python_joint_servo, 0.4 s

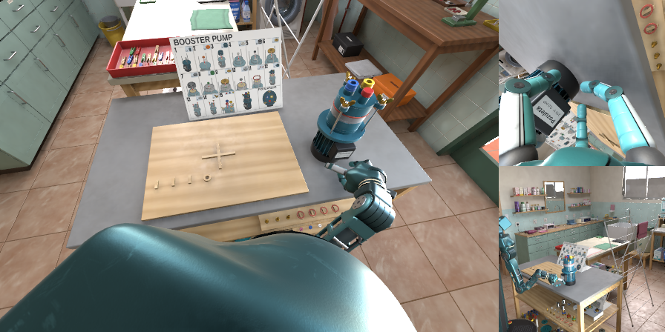R joints 21 10 128 25 -71 -158, 534 -31 39, 52 45 -73, -84 42 -34, 49, tips 0 -46 153, 5 3 151, -40 23 152. Torso joints 488. Base. Head 34 57. Camera 87 39 590, 45 31 -84, 56 -83 0
arm.servo_j([0.359, 0.170, 2.236, 0.429, -1.246, -2.760])
arm.gripper.move(0.049)
arm.move_thumb(0.000, -0.046, 0.153)
arm.move_index(0.005, 0.003, 0.151)
arm.move_middle(-0.040, 0.023, 0.152)
torso.move(0.488)
base.move(0.000, 0.000, 0.000)
head.move(0.600, 0.999)

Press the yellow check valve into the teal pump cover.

arm.servo_j([0.253, 0.189, 2.129, 0.342, -1.136, -2.724])
